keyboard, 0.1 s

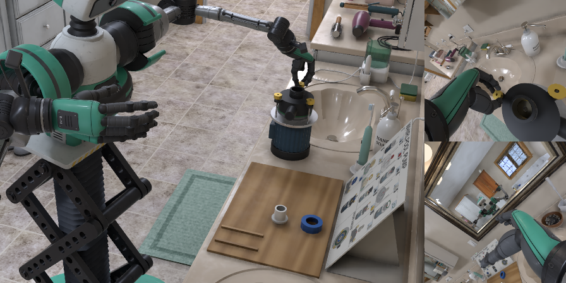R -127 492 964, 74 4 67, 67 -6 -74, 96, tips 15 -12 123, 21 106 124, 4 106 125, -13 107 122, -28 104 102. L 324 850 1823, 0 100 1, -84 0 -54, 16, tips 15 -32 123, 24 -61 125, 6 -64 125, -10 -41 63, -21 -39 57. Base. Camera 1077, 2 51 86, 100 -4 0

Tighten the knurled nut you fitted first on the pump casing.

L> e2 x15 thumb -1 7 4 index 1 -3 2 middle 0 -4 3 ring 0 0 -1 little 1 -1 -1
